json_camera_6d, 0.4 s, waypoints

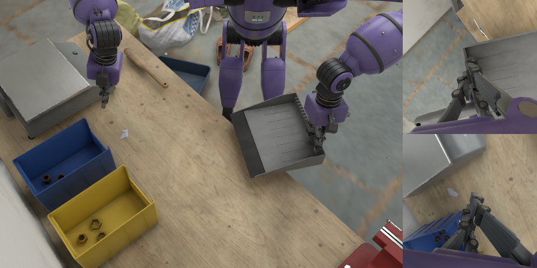R -298 -117 1243, -20 57 79, 98 13 15, 0. L 338 22 1179, 3 67 74, -98 17 -11, 2. Camera 1956, -5 -59 -81
{"right": {"position": [-0.298, -0.117, 1.243], "rotation": [0.019, -0.808, 0.589, 0.980, 0.131, 0.148], "gripper": 0.000}, "left": {"position": [0.338, 0.022, 1.179], "rotation": [0.202, 0.719, -0.665, -0.979, 0.171, -0.113], "gripper": 0.002}}

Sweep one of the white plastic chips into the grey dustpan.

{"right": {"position": [-0.298, -0.117, 1.243], "rotation": [0.019, -0.808, 0.589, 0.980, 0.132, 0.150], "gripper": 0.000}, "left": {"position": [0.392, -0.037, 1.240], "rotation": [0.502, 0.622, -0.601, -0.863, 0.402, -0.306], "gripper": 0.000}}
